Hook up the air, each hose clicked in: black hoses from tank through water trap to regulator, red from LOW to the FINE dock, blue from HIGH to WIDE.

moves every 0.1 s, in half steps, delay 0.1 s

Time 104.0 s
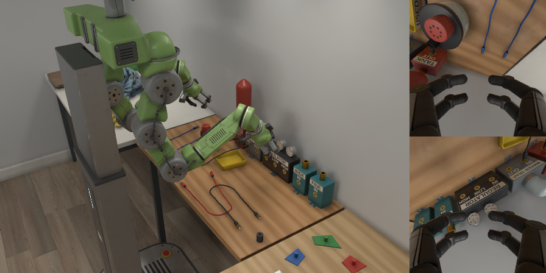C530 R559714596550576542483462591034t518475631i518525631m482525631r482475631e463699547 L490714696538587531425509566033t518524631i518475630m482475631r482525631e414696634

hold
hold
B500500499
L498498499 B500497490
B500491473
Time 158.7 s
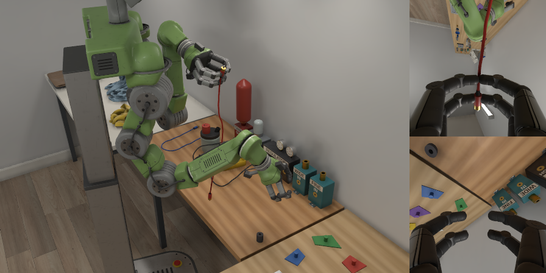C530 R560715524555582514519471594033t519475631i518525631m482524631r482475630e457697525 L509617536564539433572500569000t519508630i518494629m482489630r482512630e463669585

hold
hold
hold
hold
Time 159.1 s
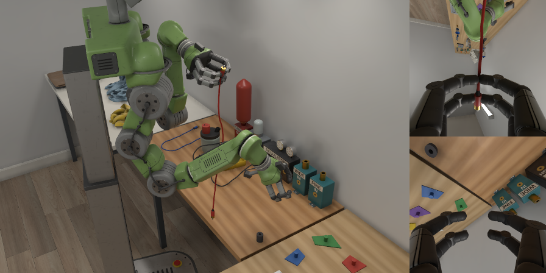C530 R560715524555582514519471594033t519475631i518525631m482524631r482475630e457697525 L509617536564539433572500569000t519508630i518494629m482489630r482512630e463669585

hold
hold
hold
hold
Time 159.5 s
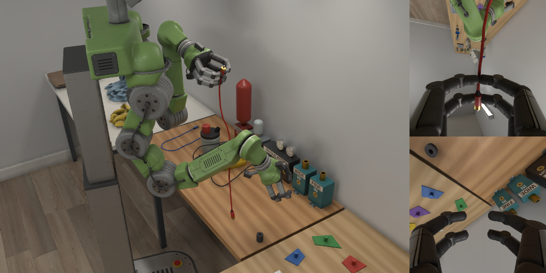C530 R560715524555582514519471594033t519475631i518525631m482524631r482475630e457697525 L509617536564539433572500569000t519508630i518494629m482489630r482512630e463669585

hold
hold
hold
hold
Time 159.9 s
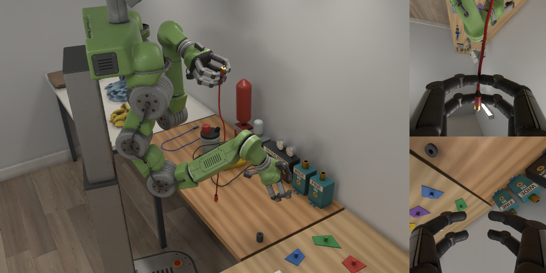C530 R560715524555582514519471594033t519475631i518525631m482524631r482475630e457697525 L509617536564539433572500569000t519508630i518494629m482489630r482512630e463669585

hold
hold
hold
hold
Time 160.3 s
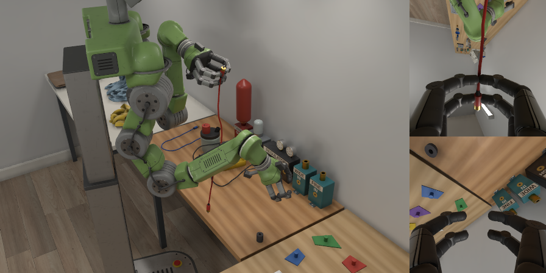C530 R560715524555582514519471594033t519475631i518525631m482524631r482475630e457697525 L509617536564539433572500569000t519508630i518494629m482489630r482512630e463669585

hold
hold
hold
hold
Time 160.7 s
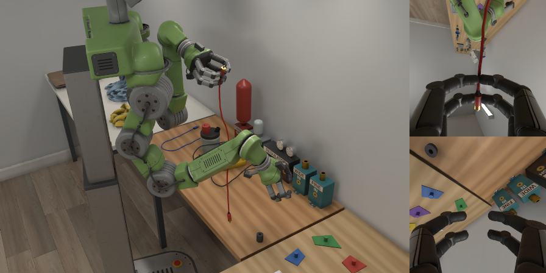C530 R560715524555582514519471594033t519475631i518525631m482524631r482475630e457697525 L509617536564539433572500569000t519508630i518494629m482489630r482512630e463669585

hold
hold
hold
hold
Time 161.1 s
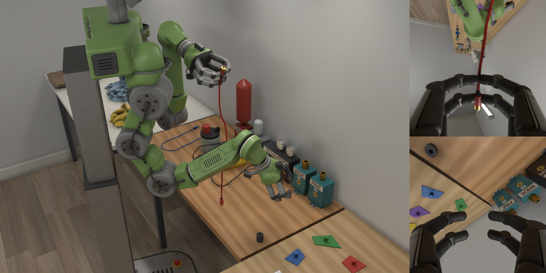C530 R560715524555582514519471594033t519475631i518525631m482524631r482475630e457697525 L509617536564539433572500569000t519508630i518494629m482489630r482512630e463669585

hold
hold
hold
hold
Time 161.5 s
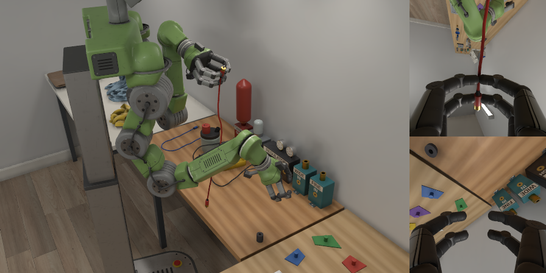C530 R560715524555582514519471594033t519475631i518525631m482524631r482475630e457697525 L509617536564539433572500569000t519508630i518494629m482489630r482512630e463669585

hold
hold
hold
hold
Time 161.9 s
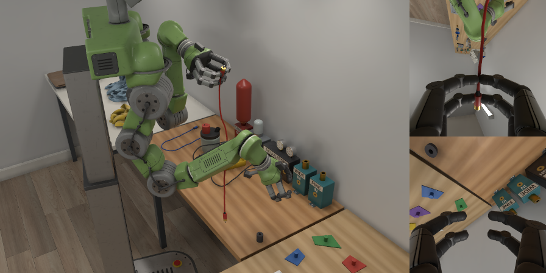C530 R560715524555582514519471594033t519475631i518525631m482524631r482475630e457697525 L509617536564539433572500569000t519508630i518494629m482489630r482512630e463669585

hold
hold
hold
hold
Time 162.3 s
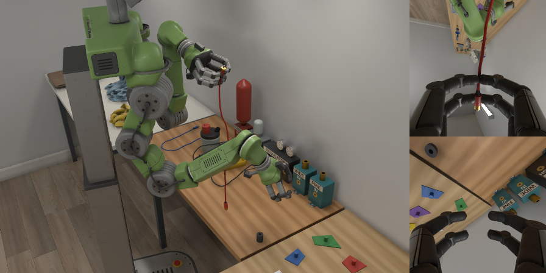C530 R560715524555582514519471594033t519475631i518525631m482524631r482475630e457697525 L509617536564539433572500569000t519508630i518494629m482489630r482512630e463669585

hold
hold
hold
hold
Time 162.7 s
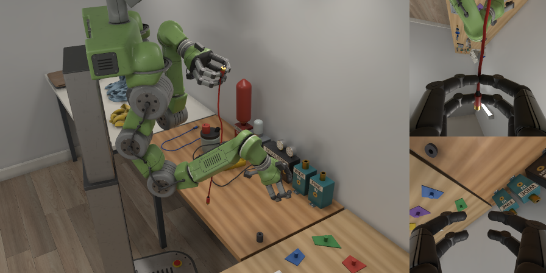C530 R560715524555582514519471594033t519475631i518525631m482524631r482475630e457697525 L509617536564539433572500569000t519508630i518494629m482489630r482512630e463669585

hold
hold
hold
hold
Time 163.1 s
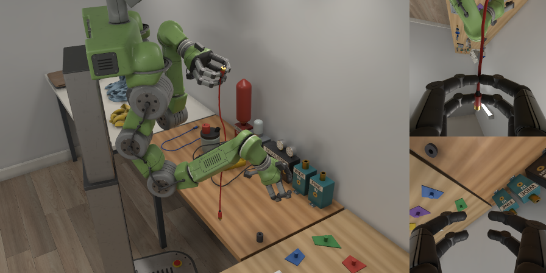C530 R560715524555582514519471594033t519475631i518525631m482524631r482475630e457697525 L509617536564539433572500569000t519508630i518494629m482489630r482512630e463669585

hold
hold
hold
hold
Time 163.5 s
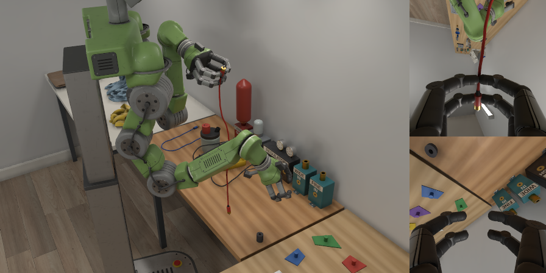C530 R560715524555582514519471594033t519475631i518525631m482524631r482475630e457697525 L509617536564539433572500569000t519508630i518494629m482489630r482512630e463669585

hold
hold
hold
hold
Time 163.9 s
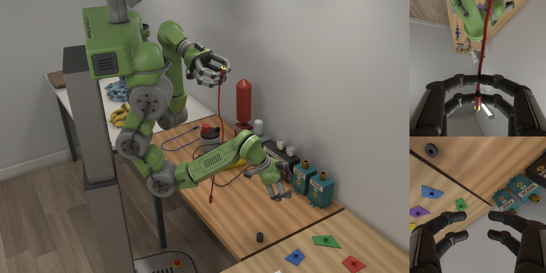C530 R560715524555582514519471594033t519475631i518525631m482524631r482475630e457697525 L509617536564539433572500569000t519508630i518494629m482489630r482512630e463669585

hold
hold
hold
hold
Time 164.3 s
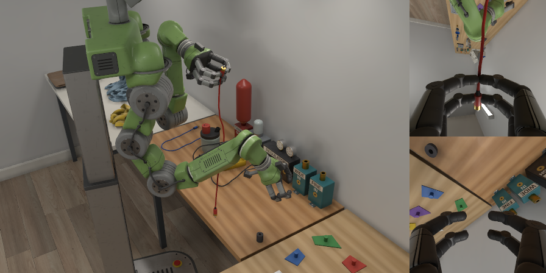C530 R560715524555582514519471594033t519475631i518525631m482524631r482475630e457697525 L509617536564539433572500569000t519508630i518494629m482489630r482512630e463669585

hold
hold
hold
hold
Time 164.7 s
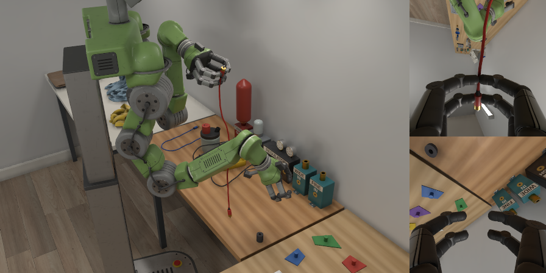C530 R560715524555582514519471594033t519475631i518525631m482524631r482475630e457697525 L509617536564539433572500569000t519508630i518494629m482489630r482512630e463669585

hold
hold
hold
hold
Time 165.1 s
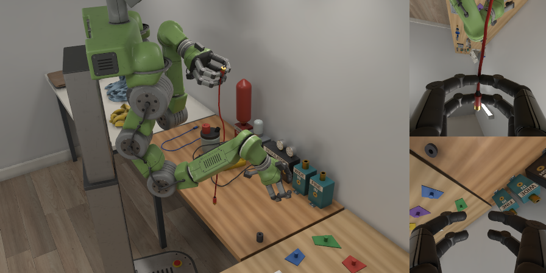C530 R560715524555582514519471594033t519475631i518525631m482524631r482475630e457697525 L509617536564539433572500569000t519508630i518494629m482489630r482512630e463669585

hold
hold
L508498506499496502500
L522498515500492503500
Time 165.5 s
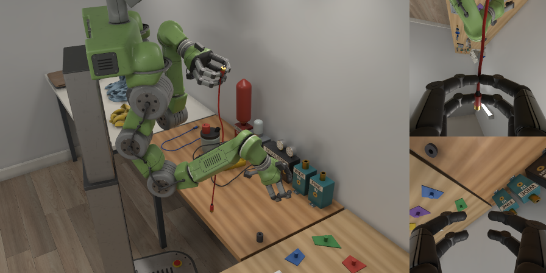C530 R560715524555582514519471594033t519475631i518525631m482524631r482475630e457697525 L509617537564539433572500569000t519508630i518494629m482489630r482512630e463669585

L537502521499488504500
L546506529498486506500
L551520535495482509500
L551536538496480512500
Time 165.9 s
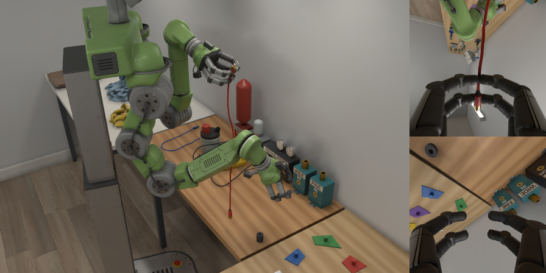C530 R560715524555582514519471594033t519475631i518525631m482524631r482475630e457697525 L518618542568541439565504576000t519508630i518494629m482489630r482512630e466668587

L540552539499480512500
L524566537500484513500
L510576533500486513500
L501582534500488513500
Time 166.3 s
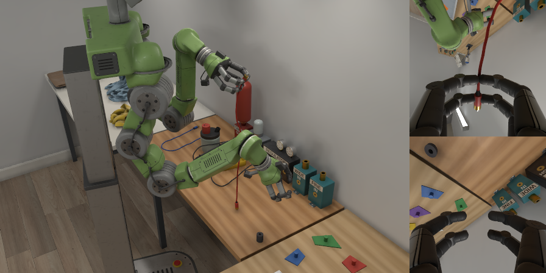C530 R560715524555582514519471594033t519475631i518525631m482524631r482475630e457697525 L526631550571546447554511583000t519508630i518494629m482489630r482512630e468675592

L499586540500488516500
L500586548501484518500
L501586560501480521500
L504586569500478523500
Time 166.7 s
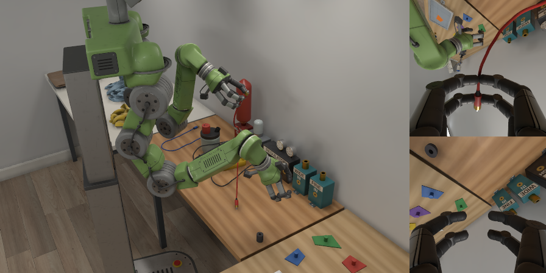C530 R560714524555582514519471594033t519475631i518525631m482524631r482475630e457697525 L527650559570555455543517588000t519508630i518494629m482489630r482512630e461686600

L502584578500474523500
R497498500 L503584584500472523500
L501584585500470523500
L503584584498468522500
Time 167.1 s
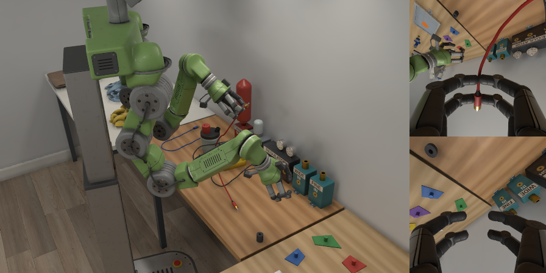C530 R560714524555582514519471594033t519475631i518525631m482524631r482475630e457697525 L528669577568566467522524595000t519508630i518494629m482489630r482512630e453694610

L502586581498466519500
L504588579496464518500
L502590575494464513500
L501588570491464511500
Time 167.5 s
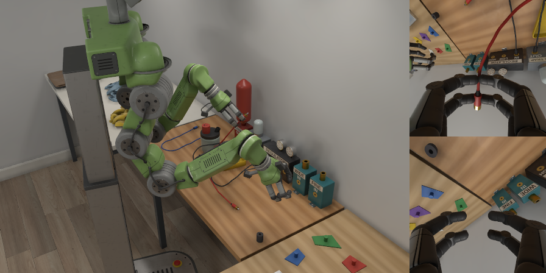C530 R560714524555582514519471594033t519475631i518525631m482524631r482475630e457697525 L528688594564575482494529596000t519508630i518494629m482489630r482512630e442700617

L500580558491466508500
L499572550491470505500
L499560540492476504500
L500548533493480502500
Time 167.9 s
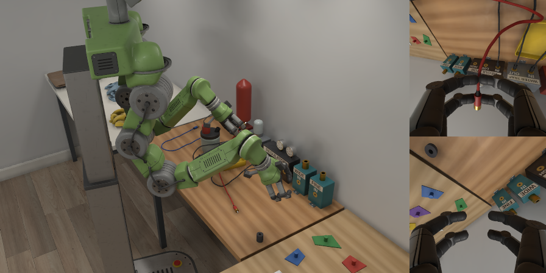C530 R560714525555582514519471594033t519475631i518525631m482524631r482475630e457697525 L528705607563577491470535589000t519508630i518494629m482489630r482512630e430704621

L500536523494484501500
L499526514496490499500
L497514508497494500500
hold
